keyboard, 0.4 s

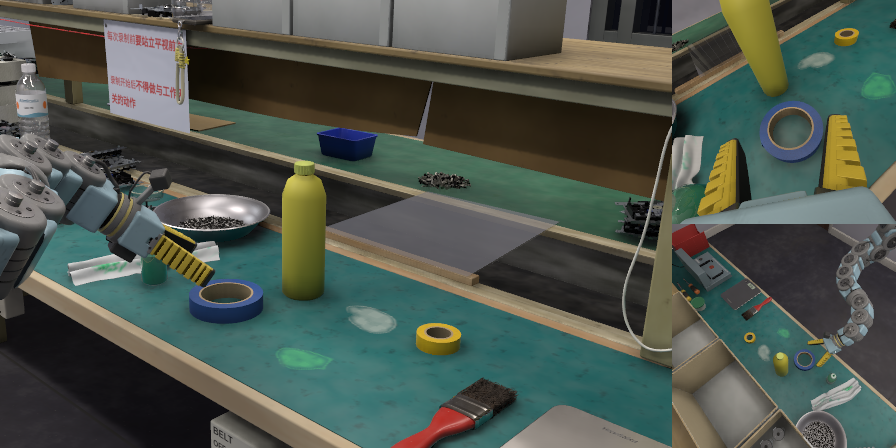R -192 450 1135, 74 60 29, 37 0 -93, 92. Base. Camera 524, 1 32 95, 100 -2 0

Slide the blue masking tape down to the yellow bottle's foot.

> a5 f38 s3 i4 e6 l11
